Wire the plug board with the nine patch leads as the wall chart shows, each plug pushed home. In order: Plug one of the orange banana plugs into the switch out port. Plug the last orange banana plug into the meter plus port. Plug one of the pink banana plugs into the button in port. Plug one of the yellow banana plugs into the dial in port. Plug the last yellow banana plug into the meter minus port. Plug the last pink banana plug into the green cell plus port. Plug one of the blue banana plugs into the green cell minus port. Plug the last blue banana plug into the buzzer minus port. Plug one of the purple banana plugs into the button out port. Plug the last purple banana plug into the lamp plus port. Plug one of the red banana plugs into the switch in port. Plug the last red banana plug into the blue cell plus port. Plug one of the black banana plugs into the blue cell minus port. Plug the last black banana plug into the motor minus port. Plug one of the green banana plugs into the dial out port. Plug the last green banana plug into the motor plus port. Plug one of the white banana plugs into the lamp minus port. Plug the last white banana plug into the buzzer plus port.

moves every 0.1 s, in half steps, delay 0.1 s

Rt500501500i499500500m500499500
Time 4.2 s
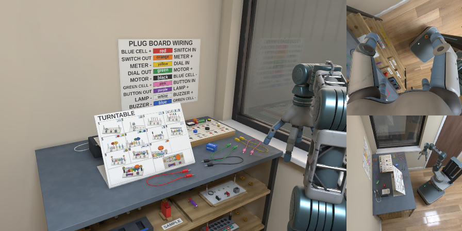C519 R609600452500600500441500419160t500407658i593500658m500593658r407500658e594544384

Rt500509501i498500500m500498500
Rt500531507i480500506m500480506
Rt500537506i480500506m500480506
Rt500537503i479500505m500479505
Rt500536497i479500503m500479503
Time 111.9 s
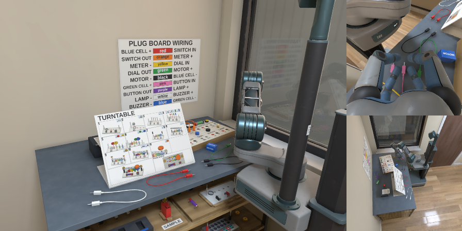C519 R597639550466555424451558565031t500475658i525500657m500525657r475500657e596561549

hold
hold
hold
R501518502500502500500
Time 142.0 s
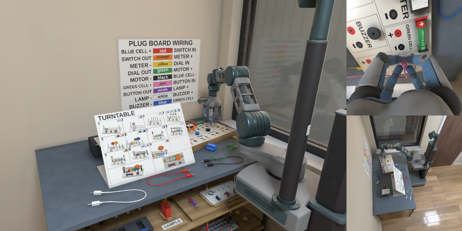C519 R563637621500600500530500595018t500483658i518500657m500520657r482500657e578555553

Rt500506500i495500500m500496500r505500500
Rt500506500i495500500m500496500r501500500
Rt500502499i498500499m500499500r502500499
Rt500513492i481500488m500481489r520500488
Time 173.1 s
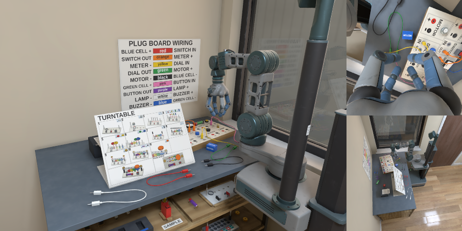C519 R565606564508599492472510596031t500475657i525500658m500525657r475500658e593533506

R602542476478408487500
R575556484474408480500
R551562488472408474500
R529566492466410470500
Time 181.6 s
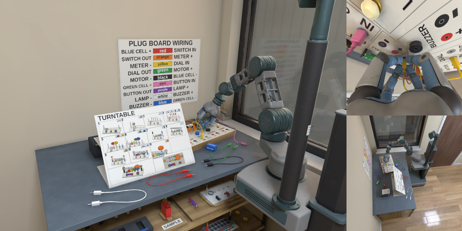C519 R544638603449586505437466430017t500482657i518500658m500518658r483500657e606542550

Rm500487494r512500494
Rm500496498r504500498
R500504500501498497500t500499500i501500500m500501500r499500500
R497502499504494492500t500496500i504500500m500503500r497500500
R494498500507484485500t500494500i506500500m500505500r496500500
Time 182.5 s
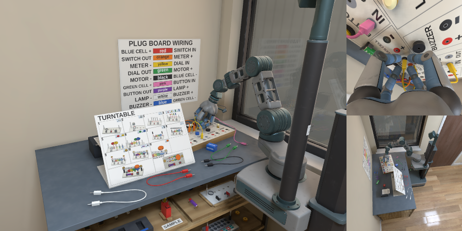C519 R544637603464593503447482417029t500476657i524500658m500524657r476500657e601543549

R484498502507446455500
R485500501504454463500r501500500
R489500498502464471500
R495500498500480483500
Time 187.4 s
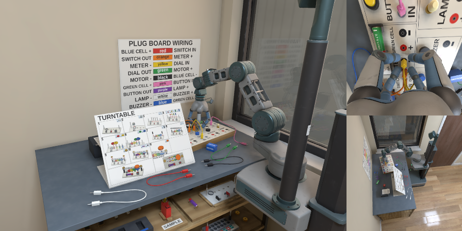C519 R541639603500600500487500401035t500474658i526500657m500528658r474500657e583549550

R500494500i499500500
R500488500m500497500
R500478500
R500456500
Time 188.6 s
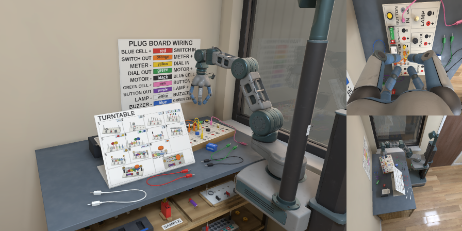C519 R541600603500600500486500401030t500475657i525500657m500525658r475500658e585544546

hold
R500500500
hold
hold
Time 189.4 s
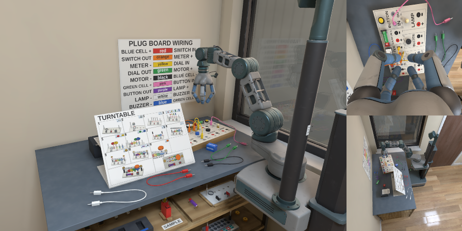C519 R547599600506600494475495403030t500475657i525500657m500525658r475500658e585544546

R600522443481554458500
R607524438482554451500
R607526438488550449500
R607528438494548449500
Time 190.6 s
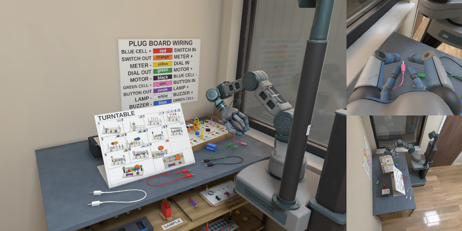C519 R600635569564562455423553464030t500475657i525500657m500525658r475500658e603561559

R503528497
R502508499502500499500
R500500500
hold
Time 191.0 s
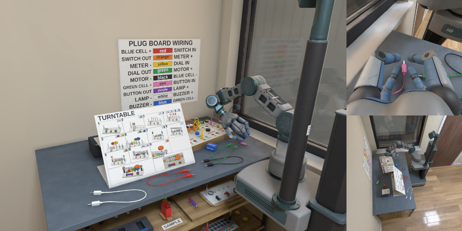C519 R601640569566560454425557466030t500475657i525500657m500525658r475500658e602568561

hold
hold
R500516500
R501534502
R501538502
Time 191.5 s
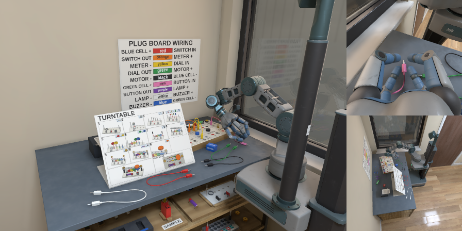C519 R600641569566560454425556466030t500475657i525500657m500525658r475500658e602569561

R501530502
R500516500
hold
Rr499500500
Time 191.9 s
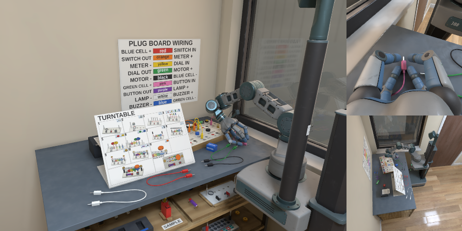C519 R600648569566560454425557466030t500475657i525500657m500524657r476500658e602575563

hold
Rt500507500i493500500m500492500r508500500
Rm500488497r513500497
hold
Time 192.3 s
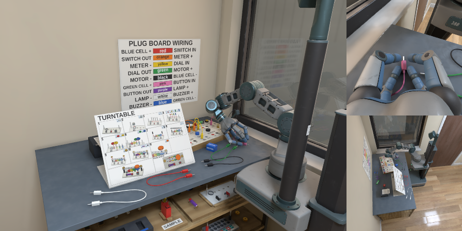C519 R600648569565560454425556466027t500477657i524500657m500523657r477500657e602575563

Rr508501497
Rm499494498r508501497
Rm499494498r508501496
Rm499495498r509501496
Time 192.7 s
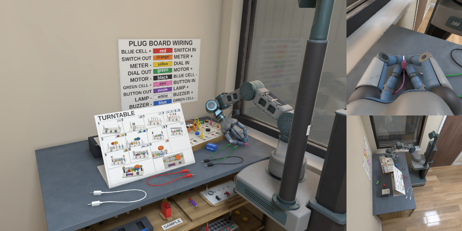C519 R600648569565560454425556466017t500482657i518500657m500518657r480500658e602575563

Rm499495498r509501496
Rm499495498r509501496
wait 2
Rm500484492r516500493
Rm500482491r518500491
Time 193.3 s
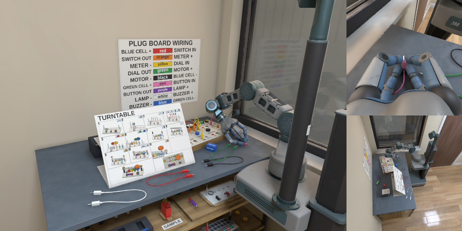C519 R600648569566560454425556466017t500482657i518500657m500518657r480500658e602575563

Rm500483491
Rm500486492
Rm500487493r519500490
hold
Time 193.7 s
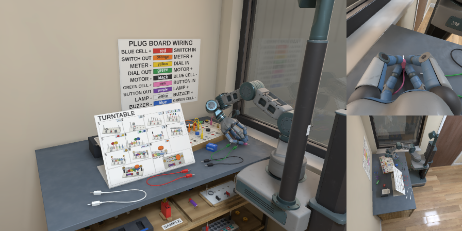C519 R600648569566560454425556466014t500482657i518500657m500515656r480500658e602575563

Rm499488494
hold
hold
R500476500
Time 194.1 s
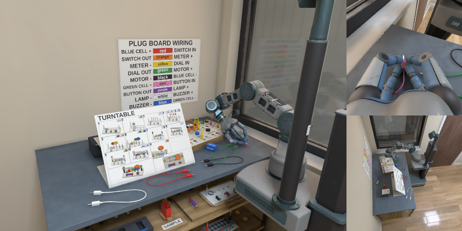C519 R600648569566560454425556466014t500482657i518500657m500515656r480500658e602575563

R496448501503504503500
R483420512521516518500
R470402523537530533500
R462390531550540544500
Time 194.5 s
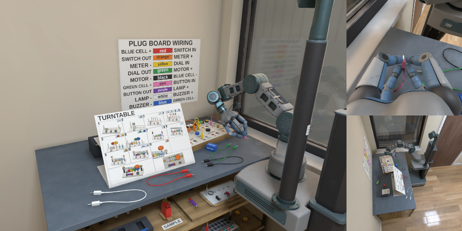C519 R598636571557570456418553478014t500482657i518500657m500515656r480500658e605565560

R455388535555544552500
R445398543557542558500
R437414548556536561500e582468421
R425444552550528556500e563500428
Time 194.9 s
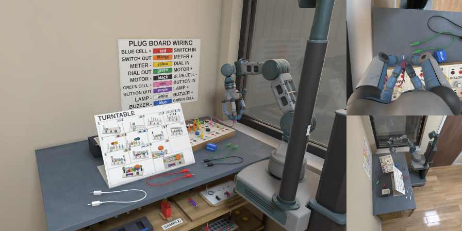C519 R586614580513597480403517520014t500482657i518500657m500515656r480500658e621545544

R420468554545522550500e541514436
R411490560546516545500
R403504567548512540500
R407528565549508531500
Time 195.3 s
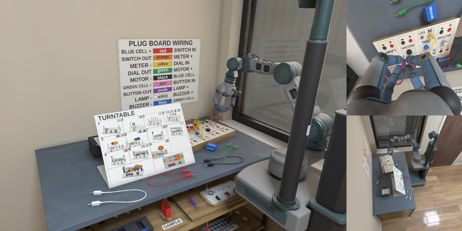C519 R568608593478597513409475532014t500482657i518500657m500515656r480500658e630547531

R415560558549504518500
R436588542546498505500
R461602522540494494500e459536481
R483592511529494492500e467538486
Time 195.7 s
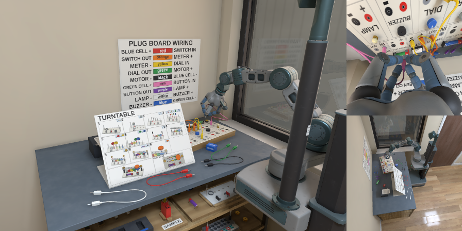C519 R552621604468585543413456522014t500482657i518500657m500515656r480500658e623551526

R492572503517496494500e478528493
R496546499508498497500
hold
hold
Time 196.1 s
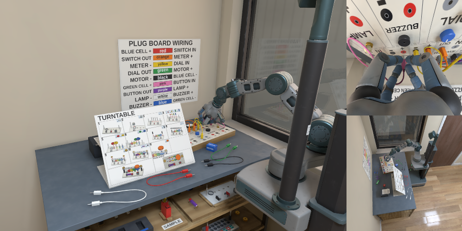C519 R550633605470580551411457515014t500482657i518500657m500515656r480500658e619557525

hold
R500498500
R501476502
R499448503
R495418510
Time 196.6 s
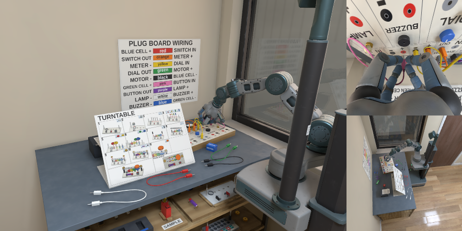C519 R550631605470580551411457515014t500482657i518500657m500515656r480500658e619556524

R488396521
R484384533e493486522
R479384542e482496532
R467402563
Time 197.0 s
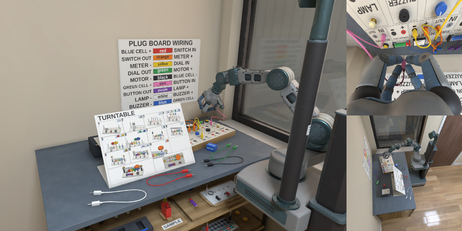C519 R548611610470580551411457515014t500482657i518500657m500515656r480500658e619552526

R455428586
R442466606
R439498609
R445536601
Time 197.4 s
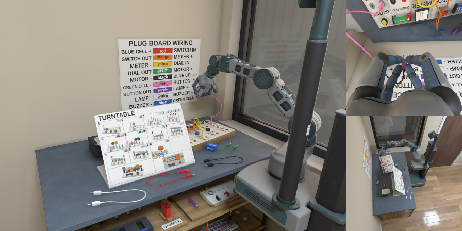C519 R540595626470581550411458515014t500482657i518500657m500515656r480500658e607555542

R458570583e446558564
R483598547e487558530
R506610504
R531584455
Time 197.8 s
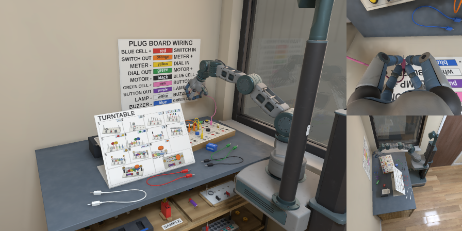C519 R531608643470581550410458515014t500482657i518500657m500515656r480500658e596566555

R544550421
R549522406
R546512405
R543510406e552470420
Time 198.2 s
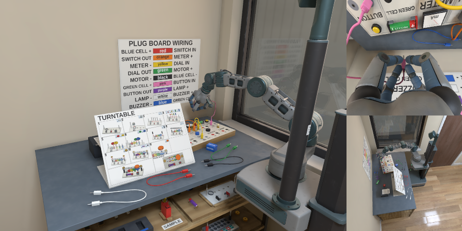C519 R539620629470580552411457515014t500482657i518500657m500515656r480500658e607564544

R543512408
R541532419
R532552435
R518558462
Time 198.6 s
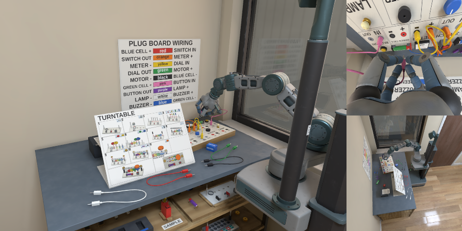C519 R548623611470580552411457515014t500482657i518500657m500515656r480500658e617558527

R508548482
R503530497
hold
hold
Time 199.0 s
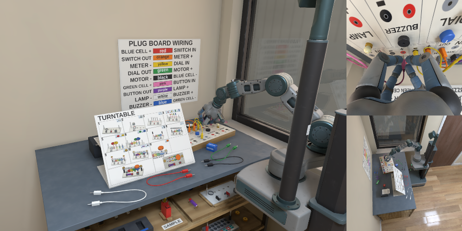C519 R550633605470580551411457515014t500482657i518500657m500515656r480500658e618558524

hold
hold
hold
R500504500501502497500
R500508500
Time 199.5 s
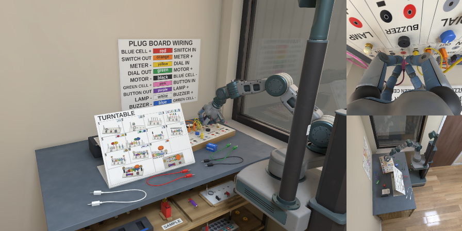C519 R550633605470581551411457515014t500482657i518500657m500515656r480500658e618558524

R499510498501502497500
R499508498
R499510498
R500512500e498498505
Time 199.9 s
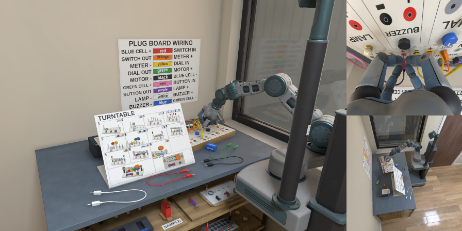C519 R550635605472581552410459516014t500482657i518500657m500515656r480500658e617559524

R500512500e498498505
R501510502e498500505
R500510500
R500512500
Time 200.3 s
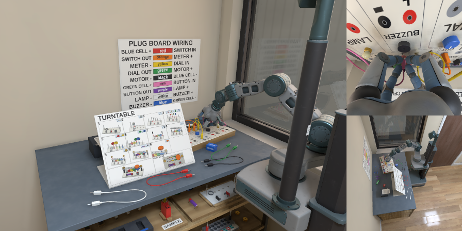C519 R550637605472580552410459516014t500482657i518500657m500515656r480500658e617559525

hold
hold
hold
Rt500494500i506500500m500510501r496500499
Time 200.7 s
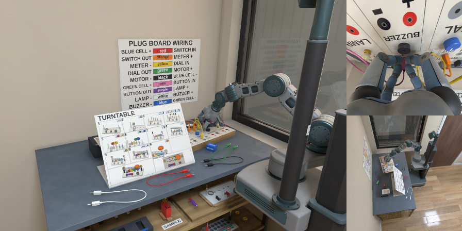C519 R550638605472580553410458516014t500482657i518500657m500515656r480500658e617559525

Rt500493500i507500500m500512502r494500499
R500502500497498497500m500513502r494500499
R499498503494496496500m500510501
R496494506487490488500r499500500
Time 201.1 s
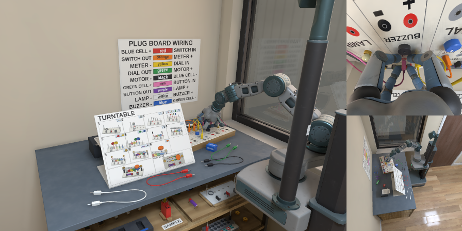C519 R550639605472581552410459516029t500476657i524500657m500524657r476500657e616559525

R495492510480486480500r501500500
R492492513471478472500
R493492515465472468500m500500501
R491494516460470466500m500499501
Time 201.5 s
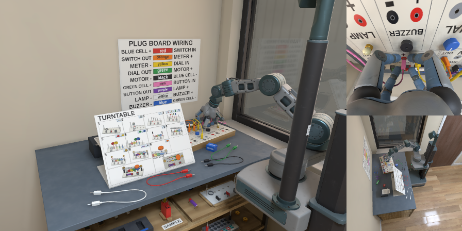C519 R550637607479590537404474511035t500475657i525500657m500529657r475500657e613560534

R491496516459470468500m500496500
R490500514461474476500m500495499
R493502511470480481500
R498502507483488489500
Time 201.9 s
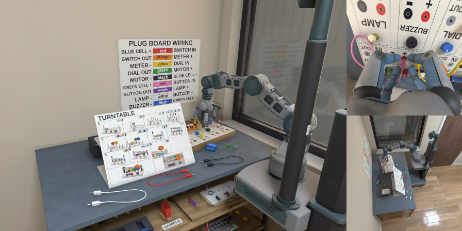C519 R548637609495600507400496494033t500475657i525500657m500527658r476500657e601565552

Rm500499500
Rr499500501
R503500501
hold
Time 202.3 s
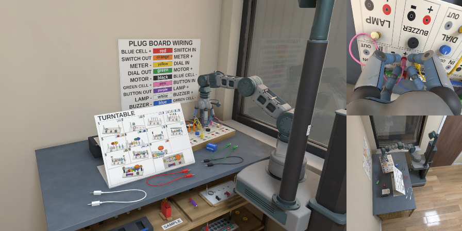C519 R549637609500600500401500489030t500475657i525500657m500525657r476500657e597568556

hold
R498498501t500505500i495500500m500495500r505500500
R498500501
Rt500505500i495500500m500495500r506500500
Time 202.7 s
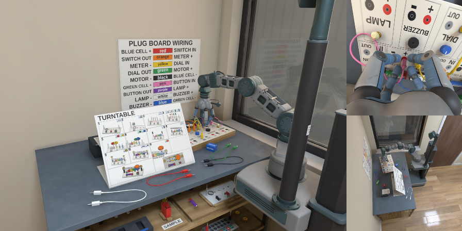C519 R548637610500600500401500489026t500478657i523500657m500523658r478500658e597568556

Rt500505500i495500500m500495500r505500500
Rt500505500i495500500m500495500r505500500
Rt500505500i495500500m500495500r500500499
Rt500505500i495500500m500495500r499500500
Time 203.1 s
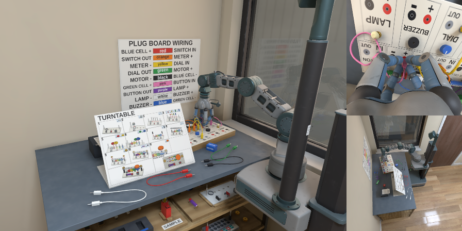C519 R548637610500600500401500489014t500484657i517500658m500517658r483500658e597568557

Rt500501500i495500500m500500499
Rt500499500i495500500m500500499
Rt500508496i490500495m500488494r511500495
Rt500520489i473500482m500470482r528500483
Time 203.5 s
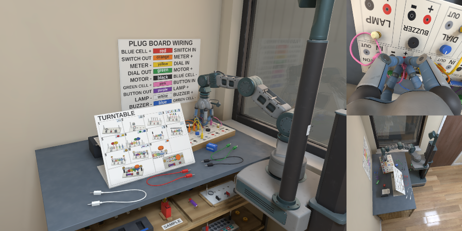C519 R548637610500600500401500489013t500485658i513500658m500517658r482500658e597568557

R500500500t500524485i467500475m500464476r535500476
Ri469500476r532500477
Rm500467477
Rr531500478
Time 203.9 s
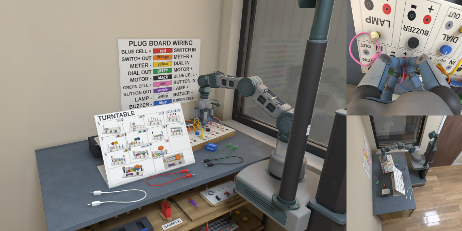C519 R548637610500600500401500489006t500489656i511500656m500513657r486500656e597568556

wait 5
R500500500
hold
hold
R501502497
R501506497
R501510497
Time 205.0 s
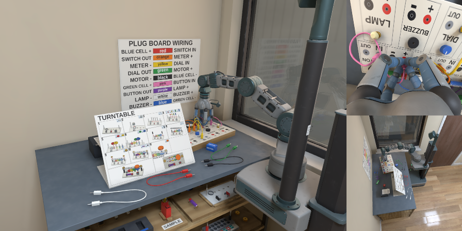C519 R548637610500600500401500489006t500489656i511500656m500513657r486500656e597568556

R501512497t500524484i466500472m500463472r535500473
R501514497t500526482i463500468m500460468r538500469
R501518497t500529479i460500464m500457463r541500465e499512503
R502520499e501514502
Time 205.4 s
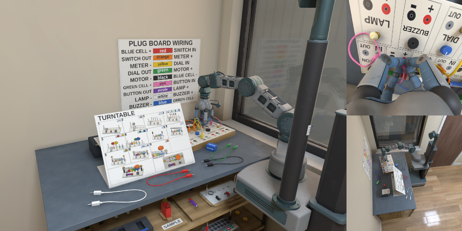C519 R548638609500600501401500489005t500489656i510500656m500513656r486500656e597568556

R502522499
hold
hold
hold
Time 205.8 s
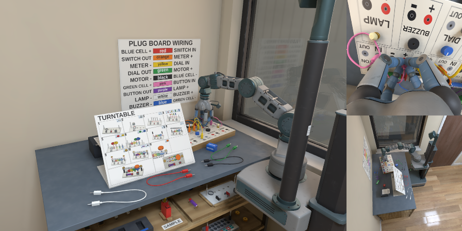C519 R549639609499600501401500489005t500489656i510500656m500513656r486500656e598569556

R499514498
hold
R499516498
R499520498
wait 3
